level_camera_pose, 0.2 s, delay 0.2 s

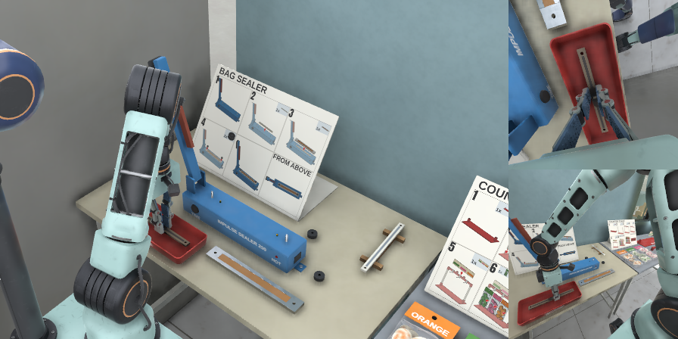R -221 1106 1169, 0 100 -1, -64 -1 -76, 15. Base. Camera 1143, 1 62 78, 100 -1 0
R445776542500600499436499424015 B500500500

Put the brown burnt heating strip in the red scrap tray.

R445779542500600499436500424008
